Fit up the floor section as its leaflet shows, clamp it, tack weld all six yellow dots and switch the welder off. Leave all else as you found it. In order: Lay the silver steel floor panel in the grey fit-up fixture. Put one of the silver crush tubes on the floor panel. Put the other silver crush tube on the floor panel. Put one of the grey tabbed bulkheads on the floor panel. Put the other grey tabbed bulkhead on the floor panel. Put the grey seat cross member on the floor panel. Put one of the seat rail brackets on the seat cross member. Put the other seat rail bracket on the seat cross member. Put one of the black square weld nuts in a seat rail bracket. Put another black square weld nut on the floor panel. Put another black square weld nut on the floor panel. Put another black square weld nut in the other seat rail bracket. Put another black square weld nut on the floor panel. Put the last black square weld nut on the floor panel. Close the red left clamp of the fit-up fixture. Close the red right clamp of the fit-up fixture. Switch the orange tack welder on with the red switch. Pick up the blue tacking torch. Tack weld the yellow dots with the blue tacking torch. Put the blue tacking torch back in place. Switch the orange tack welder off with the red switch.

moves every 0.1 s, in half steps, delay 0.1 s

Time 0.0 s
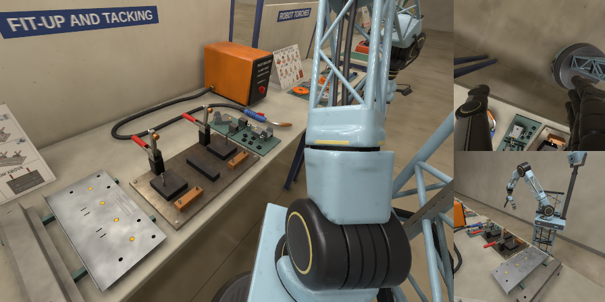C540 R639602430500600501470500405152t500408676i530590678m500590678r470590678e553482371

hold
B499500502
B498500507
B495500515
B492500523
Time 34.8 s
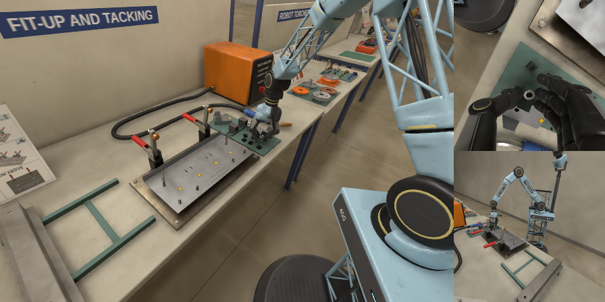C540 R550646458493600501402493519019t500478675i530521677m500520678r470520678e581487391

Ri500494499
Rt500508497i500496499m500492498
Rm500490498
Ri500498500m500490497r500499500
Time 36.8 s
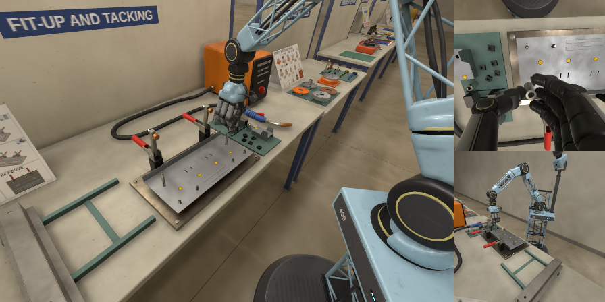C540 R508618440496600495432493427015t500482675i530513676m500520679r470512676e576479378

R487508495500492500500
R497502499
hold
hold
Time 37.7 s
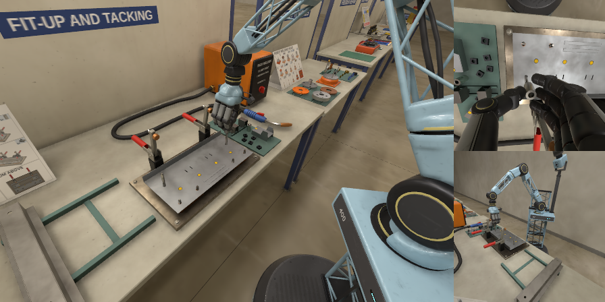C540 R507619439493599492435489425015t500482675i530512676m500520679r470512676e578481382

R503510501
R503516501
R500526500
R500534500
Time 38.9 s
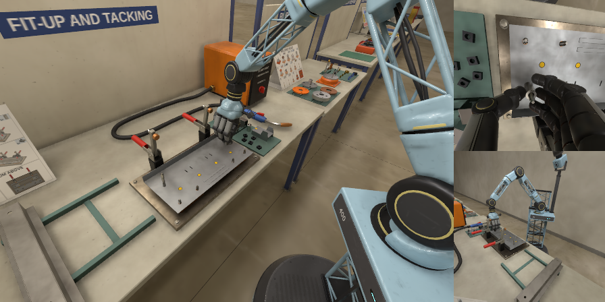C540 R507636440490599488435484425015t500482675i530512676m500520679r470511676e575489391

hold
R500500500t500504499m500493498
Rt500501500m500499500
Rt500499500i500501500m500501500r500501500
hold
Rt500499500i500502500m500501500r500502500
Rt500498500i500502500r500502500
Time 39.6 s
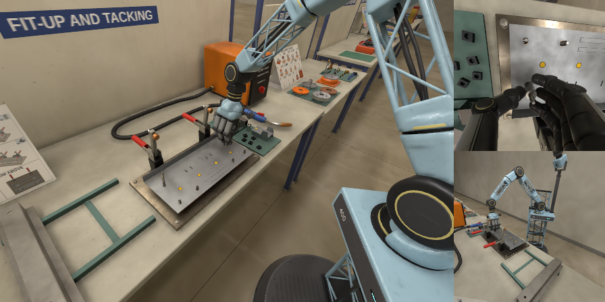C540 R507636440489599488435484425019t500480675i530514676m500523679r470512676e576489391

Rt500494499i500506500m500505499r500506500
Rt500490500i500511501m500507499r500513501
Rt500488501i500514502m500509500r500516502
Rt500487501i500515502m500510500r500516502
Rt500487501i500514501m500510500r500514501
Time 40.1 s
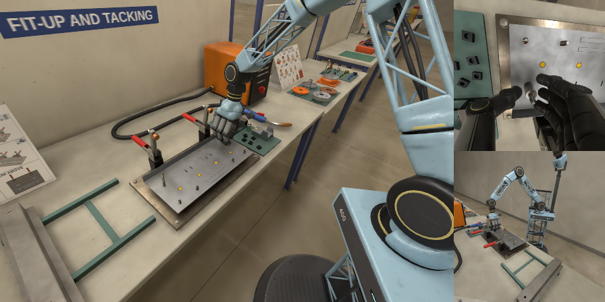C540 R507636440489599488435484425037t500470676i530526677m500530678r470526677e576489391

Rt500487500i500513500m500511499r500513500
Rt500488500i500512500m500510500r500512500
Rt500492500m500506500
Rt500496500
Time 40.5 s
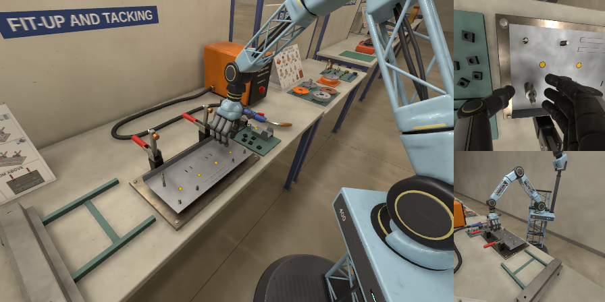C540 R507636440489599488435484425064t500456676i530542678m500543678r470542678e576489391

hold
R502498499
R502496499
R500488500
R498474501
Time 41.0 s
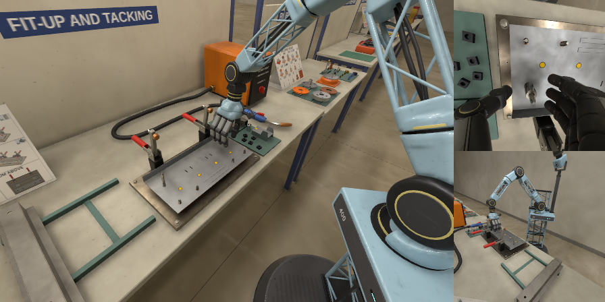C540 R507636440489599488435484425067t500454676i530544678m500544678r470544678e576488391

R501456502
R505440506
R519438529
R541446558501500497500
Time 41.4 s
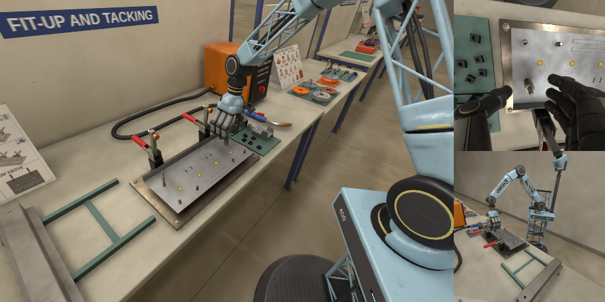C540 R508627441489599489435484425067t500454676i530544678m500544678r470544678e579484387

R561464587503500497500
R567480597505500496500
R569492601505500496500
R570498602505500496500
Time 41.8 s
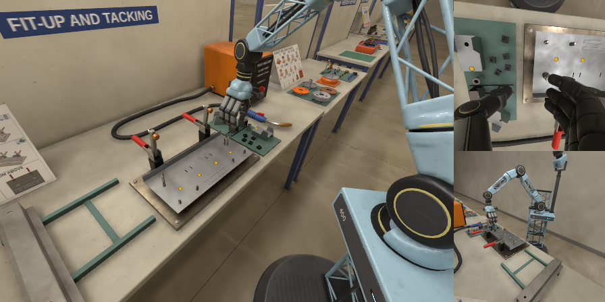C540 R520620458491599491435488425067t500454676i530544678m500544678r470544678e584486391

R569510601505500496500
R566528593505500496500
R552552573505500496500
R534572546
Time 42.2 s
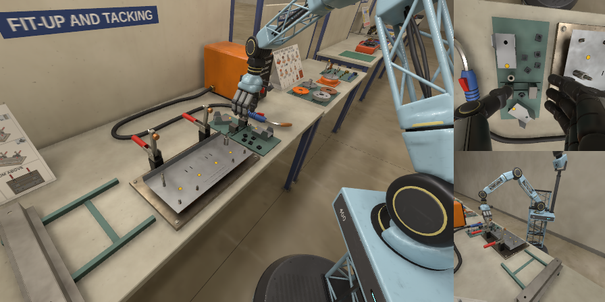C540 R533623478494600493435491425067t500454676i530544678m500544678r470544678e588493400

R514574522
R506560508
R503534503
R500514500
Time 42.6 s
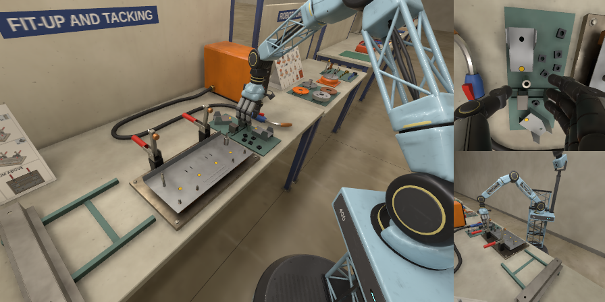C540 R537636483495600494435492425067t500454676i530544678m500544678r470544678e587500406

R499502498502500499500
hold
hold
R500500500
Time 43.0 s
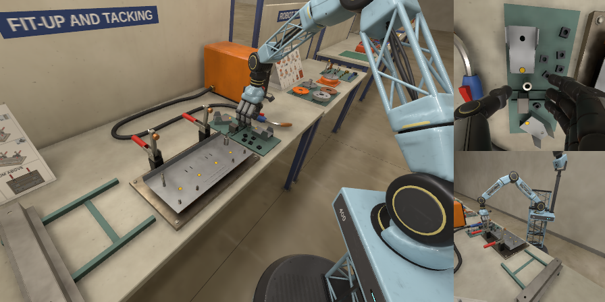C540 R537637482495600495435493425067t500454676i530544678m500544678r470544678e587500406

hold
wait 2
R502514499t500504500i500497500m500496500r500497500
R503530501t500507500i500493500m500493500r500493500
R503540501t500510500i500490500m500490500r500490500
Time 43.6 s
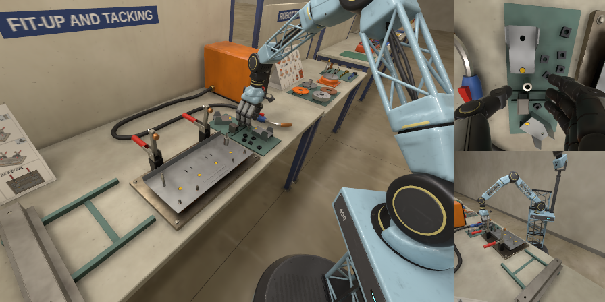C540 R537640483495600495435493425061t500456676i530541678m500541678r470542678e586501407

R501536502t500511500i500489500m500489500r500489500
R500524500t500512500i500489500m500488500r500488500
R500516500t500512500i500488500m500488500r500488500
Rt500512500i500488500m500489500r500489500
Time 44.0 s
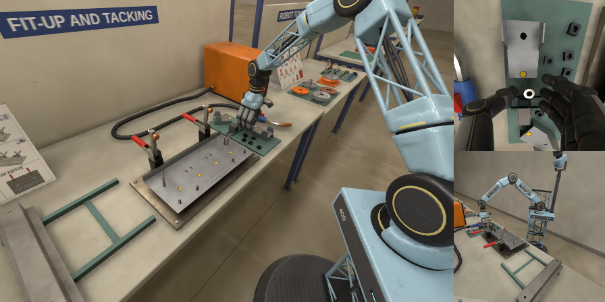C540 R537646483495600495435493425034t500469676i530528678m500527678r470528678e586504409

Rt500512500i500488500m500489500r500489500
Rt500502499i500500499m500499499r500499499
Rt500502498i500501499m500500499r500500499
Rt500506497i500500499m500498498r500499499
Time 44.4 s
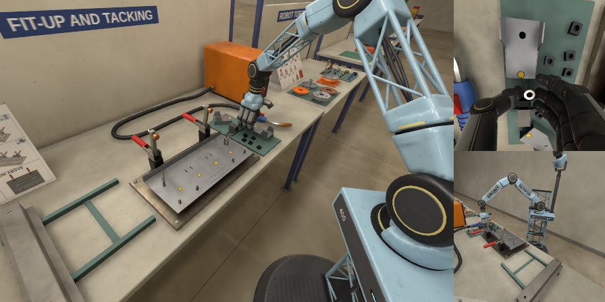C540 R537646483495600495435493425021t500477675i530522677m500521678r470521677e586504409

Rt500511496i500494498m500493498r500494498
Rt500510497i500494499r500494499
Rm500492498
Rt500506498m500490497
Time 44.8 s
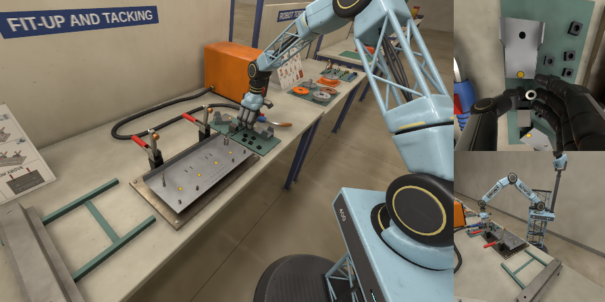C540 R537646483495600495435493425016t500482674i530517676m500522678r470515676e586504409

R500490500m500489497r500499500
R500472500t500506498r500499500
R494450487i500498500
R487434466r500499500
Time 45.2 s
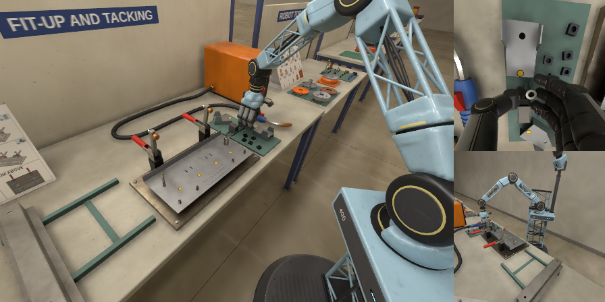C540 R537641482495600495435493425016t500482674i530516676m500521678r470514676e586502407

R477424443
R468422422
R463424412
R458424407
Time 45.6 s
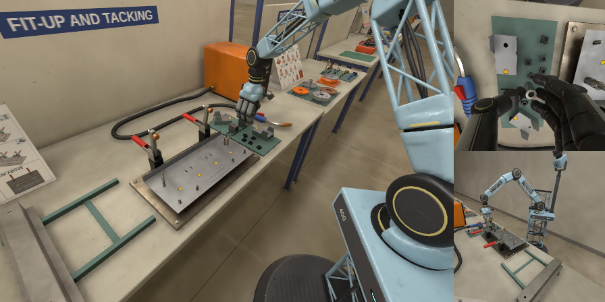C540 R531626468495600495435493425016t500482674i530515676m500521678r470514676e586488394

R456428406
R450438402
R443452401
R435464400499500498500
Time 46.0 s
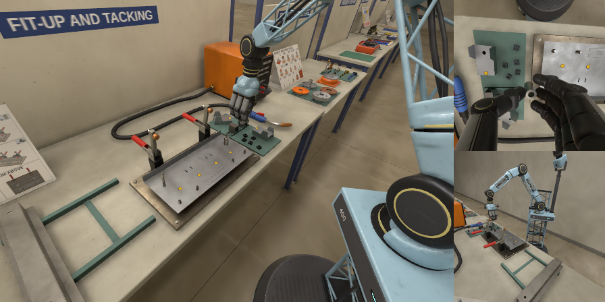C540 R521614448495600496435493425016t500482674i530515676m500521678r470514676e584477379

R429478400
R425490400
R423498401
R421498402e474492470
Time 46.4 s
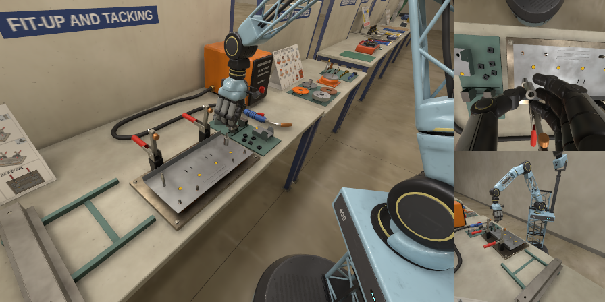C540 R507611428496600496435494425016t500482674i530515676m500521678r470514676e578473369

R421498402
R422498404
R422502404
R420502404
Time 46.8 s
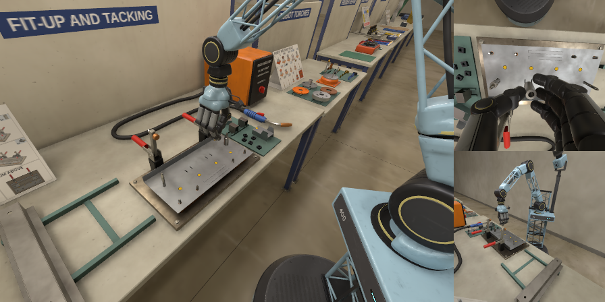C540 R490611408496600495435494425016t500482674i530515676m500521678r470514676e572472363

R419504407
R414508409
R408516416
R404520422
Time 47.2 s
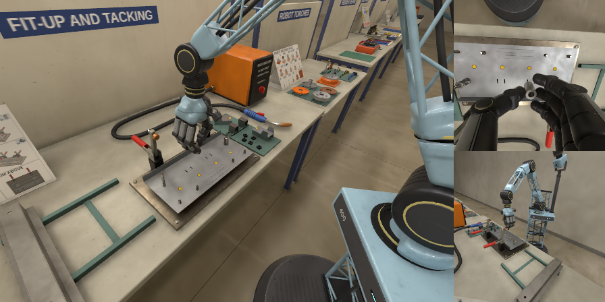C540 R473613390496600495435494425016t500482674i530515676m500521678r470514676e561474359

R405524431t500506499i500499500m500488496r500499500
R408524436
R423522449
R444516464
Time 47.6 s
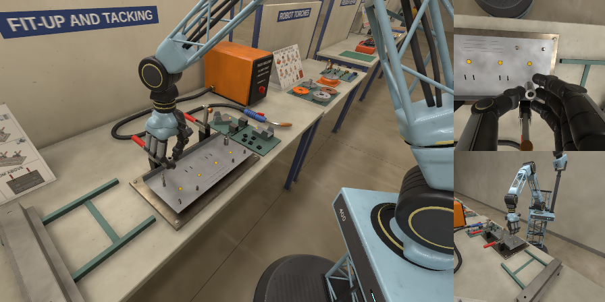C540 R455618377496600495435494425016t500481675i530514676m500521678r470513676e548481358

R469510481
R488504492t500508498i500499500r500499500
hold
hold
